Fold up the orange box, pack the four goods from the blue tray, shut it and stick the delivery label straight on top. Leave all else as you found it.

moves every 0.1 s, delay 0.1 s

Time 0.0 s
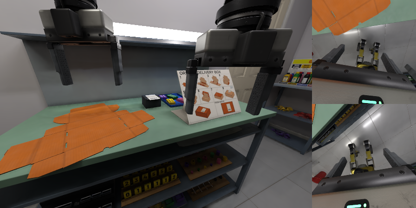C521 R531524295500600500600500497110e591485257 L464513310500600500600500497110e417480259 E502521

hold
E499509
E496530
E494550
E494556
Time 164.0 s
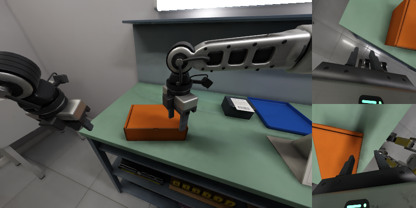C535 R524569315508599507553501415059e590508287 L440569310501594534600500497033e377516254 E501534

R549500492507467495500e546507470
R548500491507467495492
R547500491507467495500
R547500491507468495491
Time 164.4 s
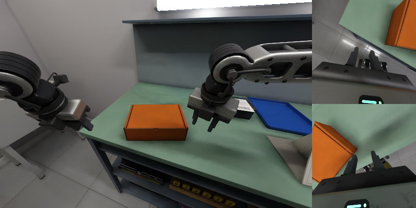C535 R542569311508598520584504446042e606511276 L440569310501594534600500497033e377516254 E501534

R547499491507468495500
R543500491506470495500
R526500494504481496500
R509500498
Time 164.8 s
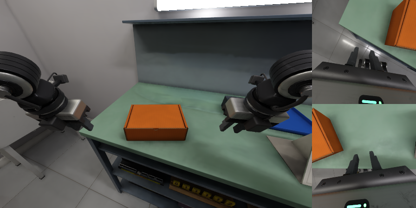C535 R562569307501594533600501491033e624522253 L440569310501594534600500497033e377516254 E501534

hold
hold
B499500499
B490500491
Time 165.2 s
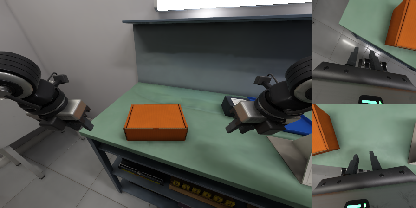C535 R565569307501594535600500497033e626524250 L440569310501594534600500497033e377516254 E501534

B477500478
B468501469
B469501470
L500500501 B480500482
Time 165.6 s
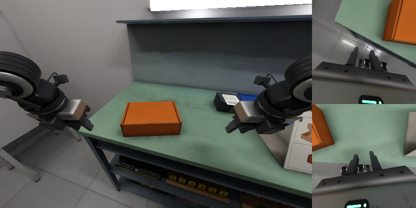C534 R565569307501594535600500497033e626524248 L440568310501594534600500497033e378516254 E501534

L499501502
hold
hold
hold
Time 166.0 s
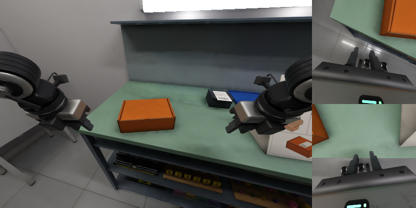C535 R565569307501594534600500497033e626524250 L440569310501594534600500497033e377516254 E501534

hold
hold
hold
R498500500500500501500
R494502500499499503500
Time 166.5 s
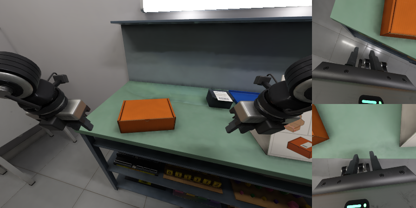C535 R565569307501594534600500497033e625524250 L440569310501594534600500497033e377516254 E501534

R489503499498497505500
R484504499498496507500
R479504499497495510500e499498502
R474504498496495513500e499497502
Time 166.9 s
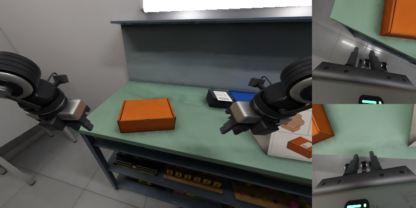C535 R558570306489595531599511503033e625524252 L440569310501594534600500497033e377516254 E501534

R470502498497495515500e499497502
R466501498496495518500e499499503
R463498499496495521500e498500504
R461494501496497523500e498500505
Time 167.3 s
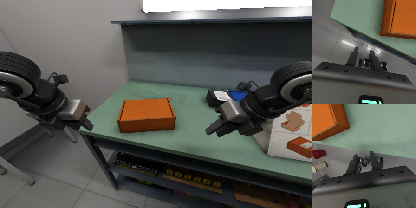C535 R543571306462589523592537508033e624523253 L440569310501594534600500497033e377516254 E501534

R461489503497499524500e498500505
R462485507498500525500e498499505
R464481512498503527500e497499506
R468477518499507528500e497499506
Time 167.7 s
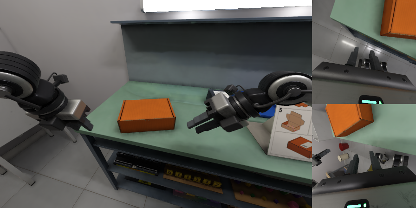C535 R526564309431570521572569505033e623522256 L440568310501594534600500497033e377516254 E501534

R475475524499510527500e497498506
R483475531500514526500e497499506
R491476538501517525500e497499506
R501478544501521523500e496499507
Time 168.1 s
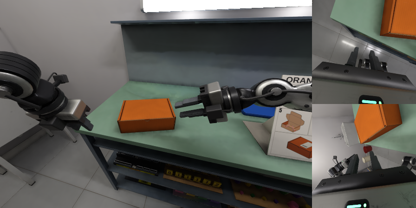C535 R518554322415539536539592494033e621521259 L440569310501594534600500497033e377516254 E501534

R512482548502524521500
R521488550502526518500e497501507
R531495550501529515500e496497507
R541501548500531511500e496497506
